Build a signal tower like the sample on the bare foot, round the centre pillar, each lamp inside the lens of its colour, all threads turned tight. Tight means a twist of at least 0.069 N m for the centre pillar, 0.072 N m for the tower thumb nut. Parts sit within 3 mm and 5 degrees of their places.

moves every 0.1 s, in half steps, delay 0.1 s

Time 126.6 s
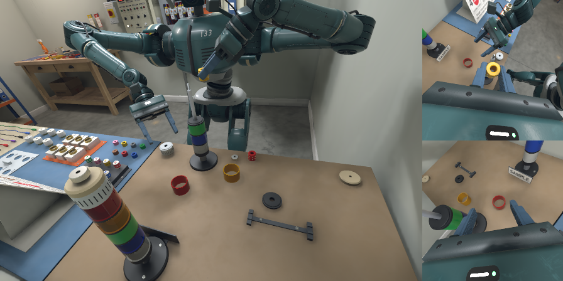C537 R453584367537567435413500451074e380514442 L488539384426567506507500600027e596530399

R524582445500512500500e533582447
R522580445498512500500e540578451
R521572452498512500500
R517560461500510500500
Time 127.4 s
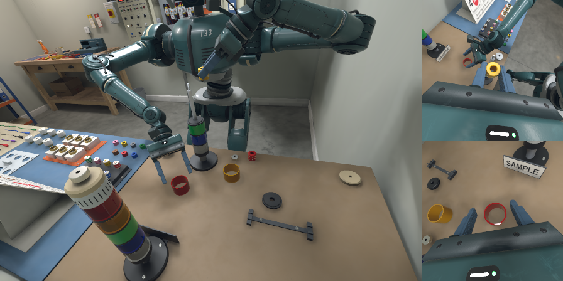C537 R459608351529567432408500461074e391537430 L488539384426567506508500600027e596530399

R500500500
hold
L498500500
L490500500
L478498501
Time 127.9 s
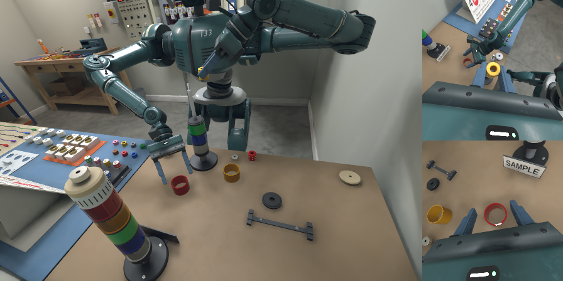C537 R459608351528567431408500462074e391537429 L488539384426567506508500600027e596530398

L459498502
L448500504
L451508503e466490471
L466518502
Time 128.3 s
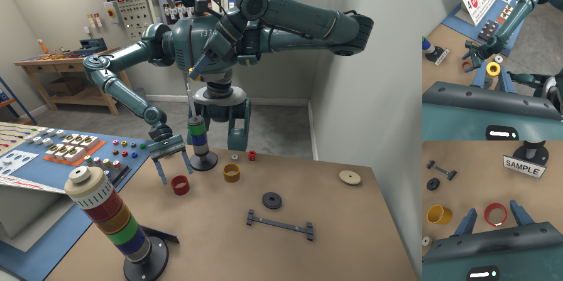C537 R459608351528567432408500462074e391537429 L480539385426567506508500600027e590529393

L484526502
L494532501
L500536500
L502540500
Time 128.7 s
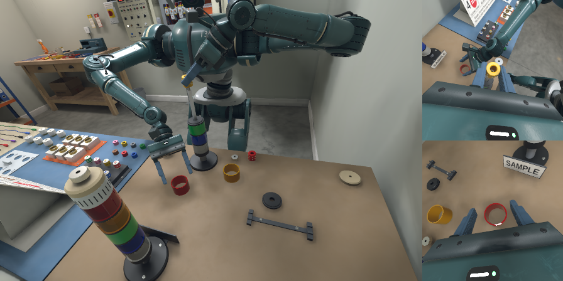C537 R459607351528567431408500462074e391537430 L475544385426567506508500600027e588530391

L502552500
L500568500
L500578500
L500578500
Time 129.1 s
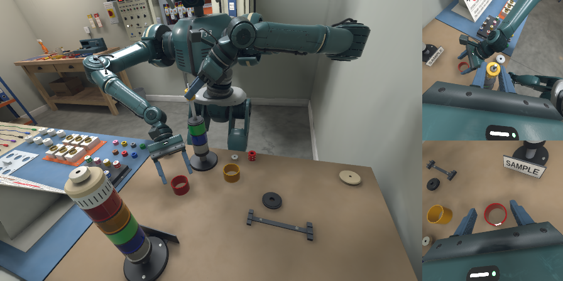C537 R459608351528567431408500462074e391537430 L476555385426567506508500600027e589534392

L502566500
L502550501
L500532502
L500520500500500500519
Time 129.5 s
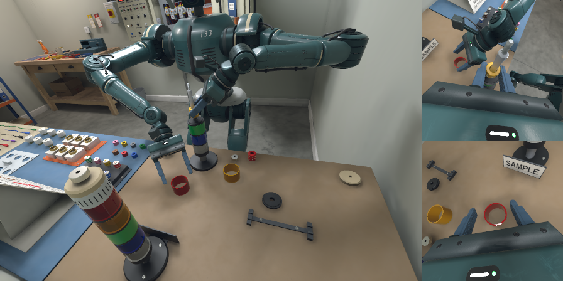C537 R459608351528567431408500462074e391537430 L476570385426567506508500600027e591539393

L500510500
hold
hold
L502498500
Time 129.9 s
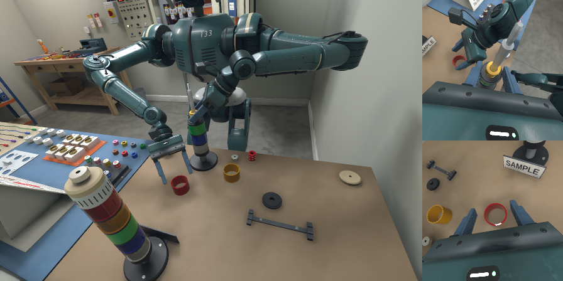C537 R459608351528567431408500462074e391537430 L476572385426567506508500600046e591540393

L508492498
L516484498
L532470496
L546466493500500500528
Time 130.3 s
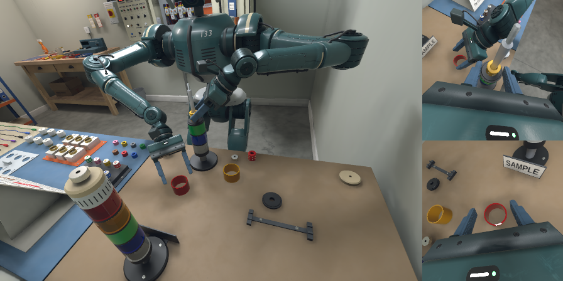C537 R459608351528567432408500462074e391537430 L478570385426567506508500600046e594538396

L553490481
L552528469
L541562457500498500500
L532582455e509504512
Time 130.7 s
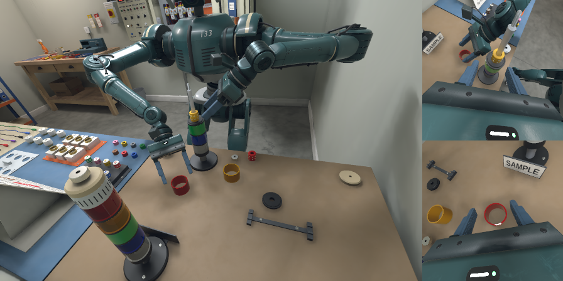C537 R459607351528567431408500462074e391537430 L488569381426567506507500600064e600538403

L528590454500498498500e501510504
L528590452e498516499
L526592455500498500500
L526588455
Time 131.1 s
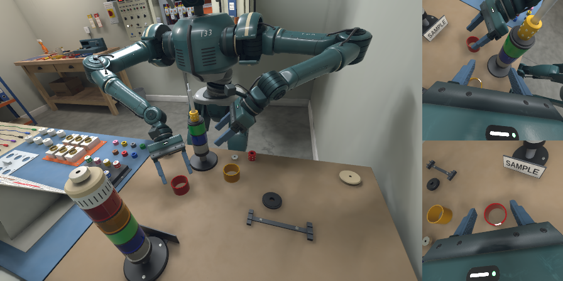C537 R459608351528567431408500462074e391537430 L495589370426567505506500600074e600541404

L523578459500498498500
L519566467
L513546478
L509528486500498500500
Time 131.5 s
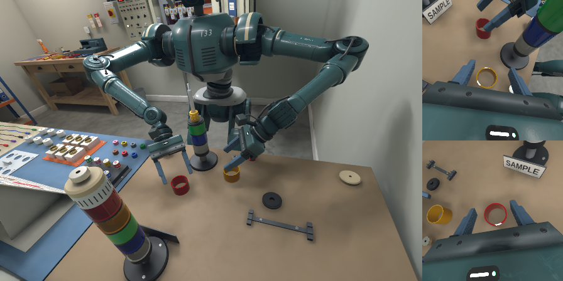C537 R459608351528567432408500462074e391537430 L499605362426567504505500600074e598546402

L504512493
hold
hold
hold
hold
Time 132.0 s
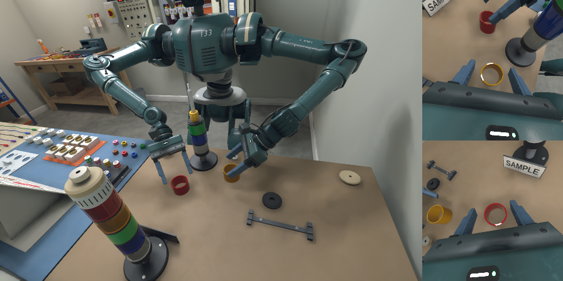C537 R459608351528567431408500462074e391537429 L500608361426567503504500600074e598546402

L500504502
L501510504
L501524506
L501534506
L501538504
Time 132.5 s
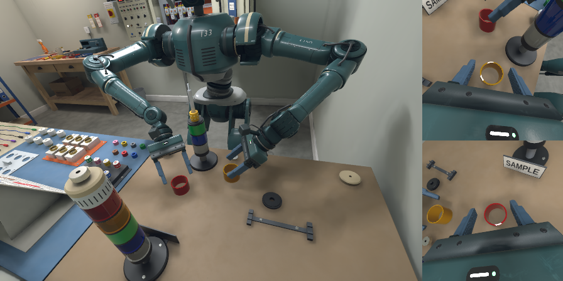C537 R459608351528567431408500462074e391537430 L500611362426567504504500600074e597548401

L500536500498500500490
L500528500
L500518500
hold
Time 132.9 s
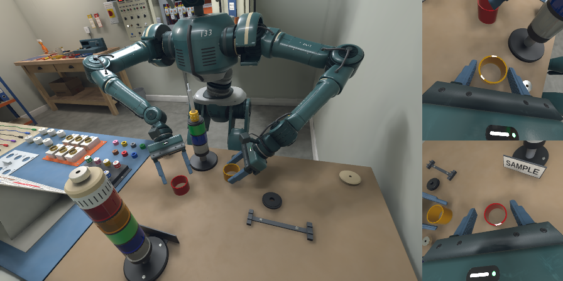C537 R459608351528567432408500462074e391537430 L500618362425567503504500600064e596550401

hold
L500500500500500500489
hold
hold
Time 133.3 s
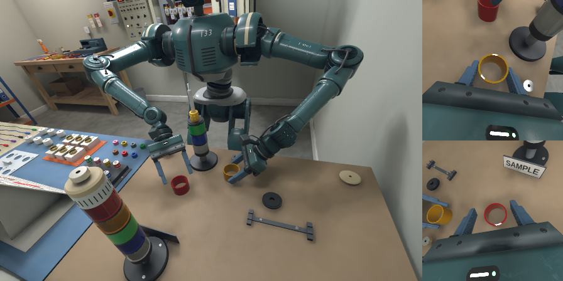C537 R459608351528567431408500462074e391537430 L500618362425567503504500600055e596550401

hold
L500498500500500500497
L500490500
L500476500
L500452500
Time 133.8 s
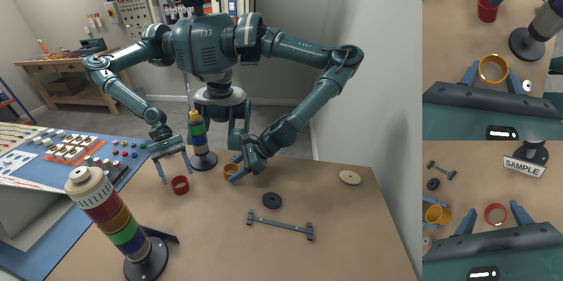C537 R459608351528567432408500462074e391537430 L500616362426567503504500600055e597549401

L499430502
L494414510
L489406521
L486400528502502500500
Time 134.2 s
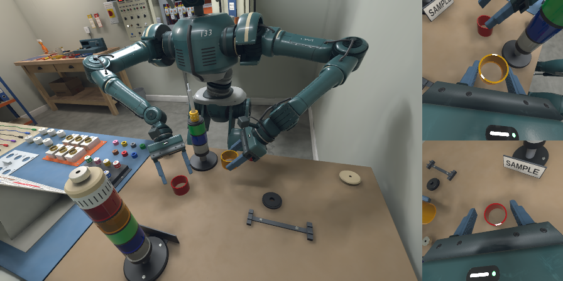C537 R459608351528567431408500462074e391537430 L499599364426567503504501600055e600543404

L485398530
L483398531
L483398533500502502500
L483398533e502476500
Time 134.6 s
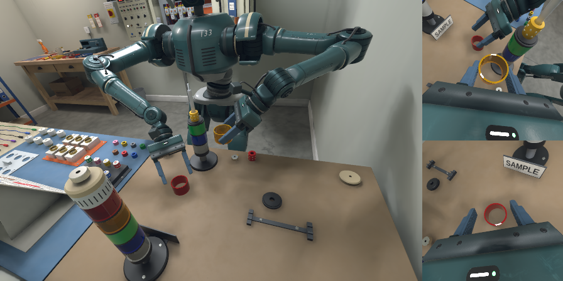C537 R459608351528567431408500462074e391537430 L496580370426567504505500600055e602540406

L483398531e499476494
L483398533500502500500
L483398533
L483398533500502502500
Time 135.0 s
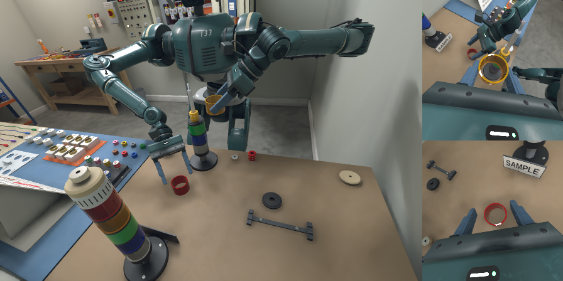C537 R459608351528567431408500462074e391537429 L493555378426567504506500600055e601534404

L479400532
L464412529500502500500
L444432524500502500500e451472448
L431480514e447478451
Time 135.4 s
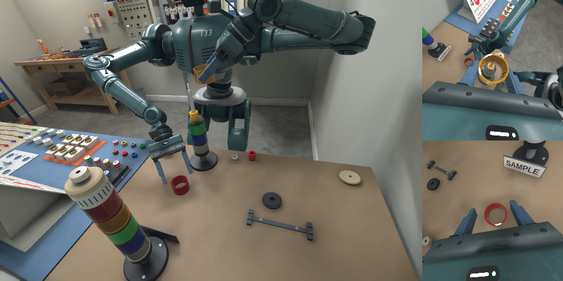C537 R459607351528567431408500462074e391537429 L487538384426567505507500600055e597531399

L432530508
L456572504
L484594502
L502596500
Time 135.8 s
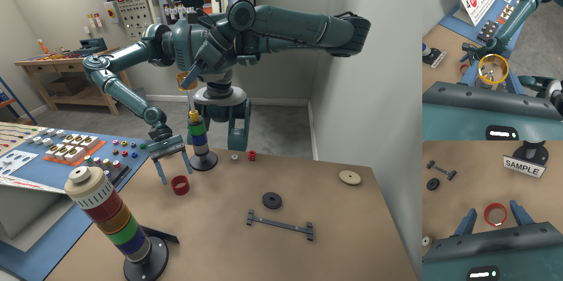C537 R459608351528567432408500462074e391537430 L475549385426567506508500600055e588532391

L504582499
L502558500
L500536500
L500516500
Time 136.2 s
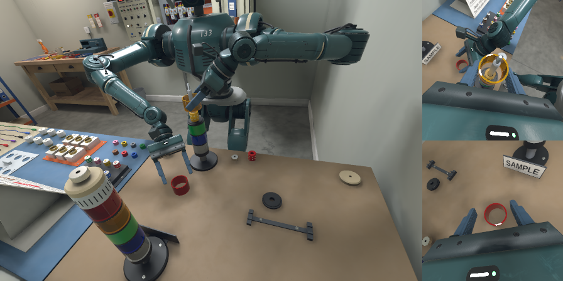C537 R459608351528567432408500462074e391537430 L476561385426567506508500600055e590536393

hold
hold
L500512500
L500524500
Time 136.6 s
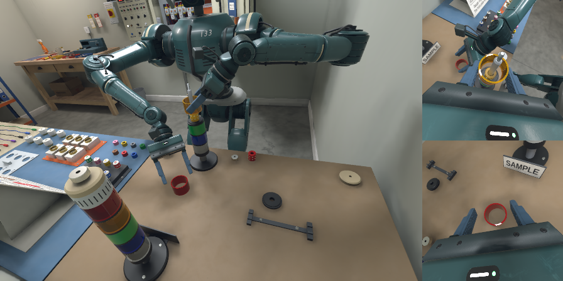C537 R459608351528567431408500462074e391537430 L476564385426567505508500600055e590537393

L500536500
L500540500
L500534500
L500524500500500500519
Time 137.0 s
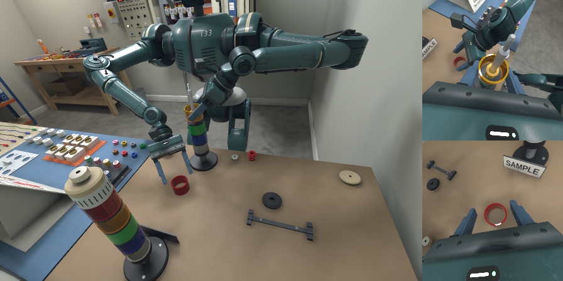C537 R459608351528567432408500462074e391537430 L475571385426567506508500600055e591539393

hold
hold
hold
hold
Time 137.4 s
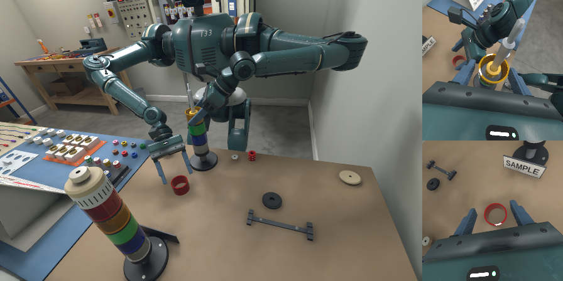C537 R459608351528567431408500462074e391537430 L475573385426567506508500600074e591540393

hold
L502500500
L508494500
L518484500
L536468495
L551460490
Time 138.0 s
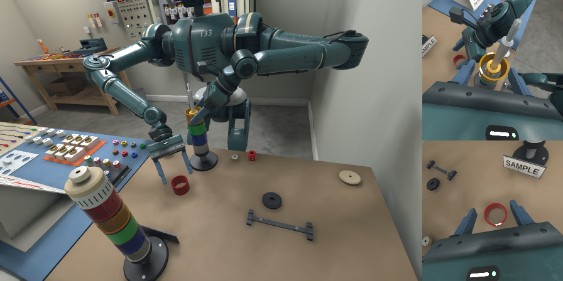C537 R459608351528567432408500462074e391537430 L478570385426567506508500600074e594538397

L561480473
L567512453
L566542439
L560558432500498498500
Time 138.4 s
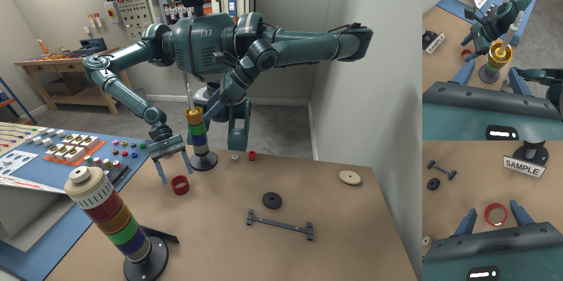C537 R459608351528567431408500462074e391537430 L491568378425566506507500600074e602537406

L555564431
L555564429
L555564429500498500500
L555564431e494506491
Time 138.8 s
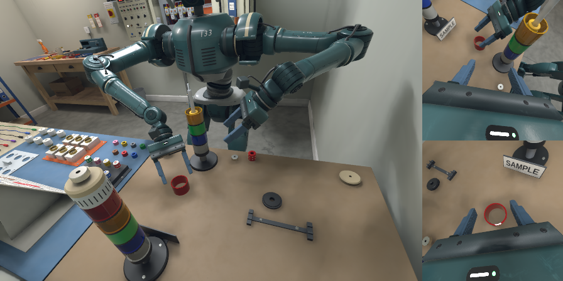C537 R459608351528567431408500462074e391537430 L504582363426567505507500600074e603539407

L555564431
L555564429498498499500
L555566431
L555562431
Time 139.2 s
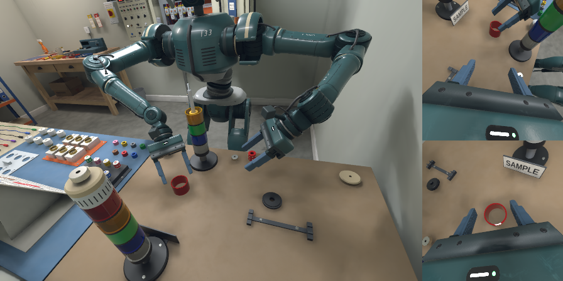C537 R459608351528567431408500462074e391537430 L515596348426567504505500600074e600542404

L549556439500498500500
L541548447
L530534462
L519520477
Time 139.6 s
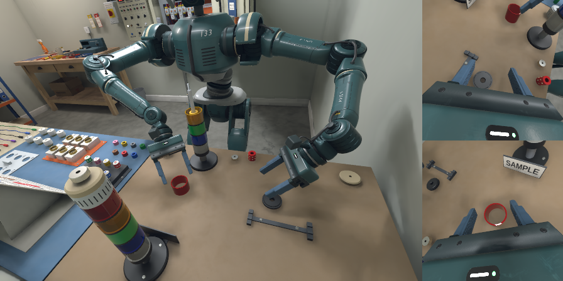C537 R459608351528567432408500462074e391537429 L525607335425566504505500600074e595547399

L508508490
hold
L500500500
hold
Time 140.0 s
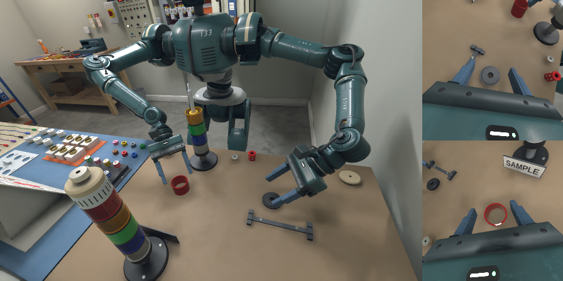C537 R459608351528567431408500462074e391537429 L527609333425567503504500600074e594548398

hold
L500506500
L500512500
L499524502
L499532504
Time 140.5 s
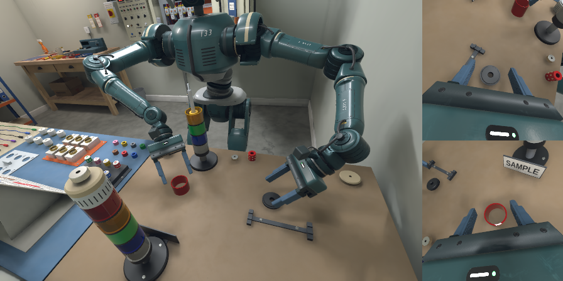C537 R459608351528567431408500462074e391537429 L527610333425567503504500600074e594549398

L500538502
L500536500500500498490
L500530502
L500518500
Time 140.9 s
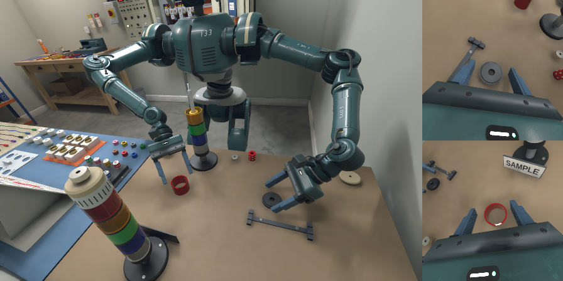C537 R459608351528567432408500462074e391537429 L526617334426567503504500600071e592551397

L500508500
hold
hold
L500500500500500500488
hold
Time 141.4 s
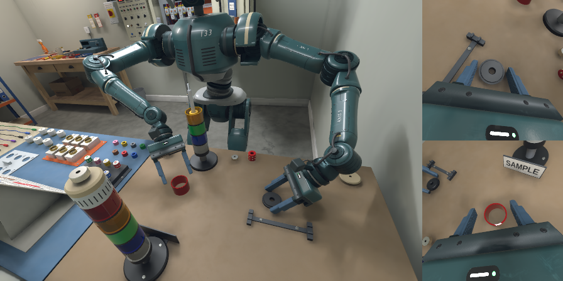C537 R459608351528567431408500462074e391537430 L526620334426567503504500600064e592552397

hold
hold
L500498500
L500488500
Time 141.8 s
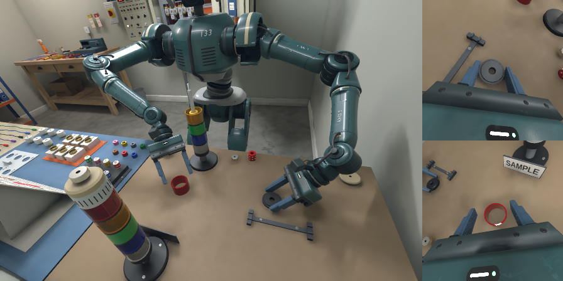C537 R459608351528567431408500462074e391537430 L526620334426567503504500600054e592552397

L500474500
L499452502
L495434505e519466510
L482420521
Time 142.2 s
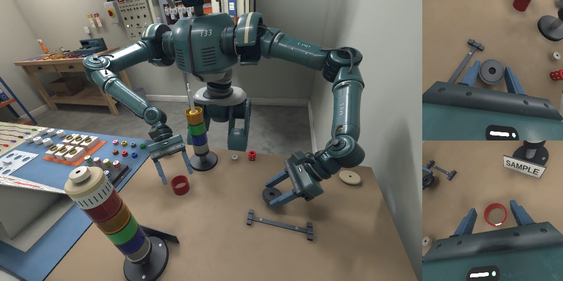C537 R459608351528567431408500462074e391537429 L526610335426567503504500600054e594548398

L471416540500500502500
L463418552
L458420555500502502500
L456420558
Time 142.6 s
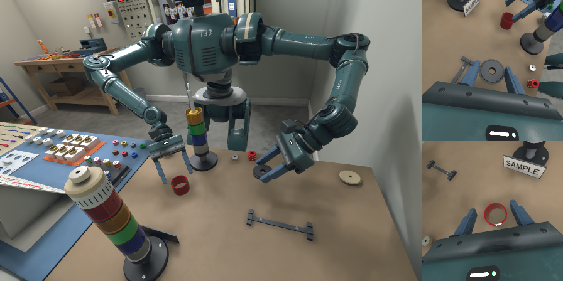C537 R459608351528567431408500462074e391537430 L519593345426567503505500600054e601541404

L455420560
L455420560500502500500
L456420558
L456418558
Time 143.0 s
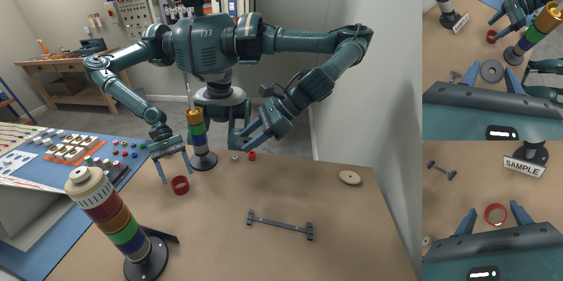C537 R459608351528567431408500462074e391537430 L509576357426567504506501600054e604537408

L457418560502502501500
L455420560
L454420558
L454420558500502500500
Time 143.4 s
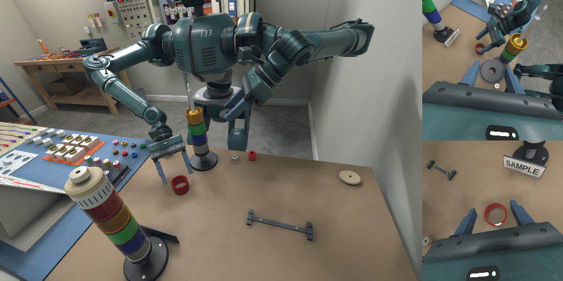C537 R459608351528567431408500462074e391537430 L500558370426567505506500600054e603535407

L456422558e483482479
L461430553500502502500
L468440545
L477458532
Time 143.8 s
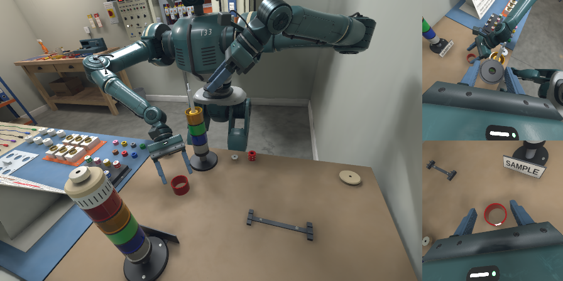C537 R459608351528567431408500462074e391537430 L492543381426567505507500600054e600532403

L484474520
L492488508
L499496502
hold
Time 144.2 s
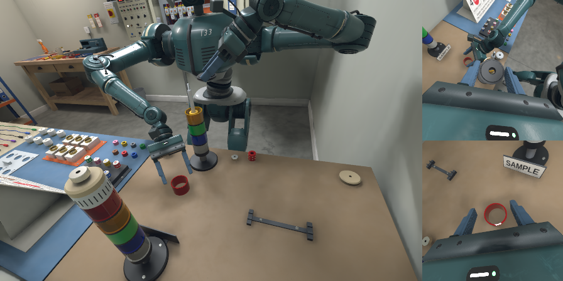C537 R459608351528567432408500462074e391537430 L490540384426567505507500600054e598531401

hold
L488500501
L474500502
L453500503
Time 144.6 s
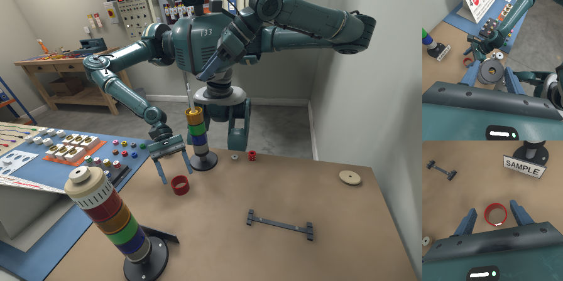C537 R459607351528567431408500462074e391537429 L488540384426567505507500600054e598531400

L441500504e455490457
L446508505e456490463
L458516504500500500500e469494474
L478526501
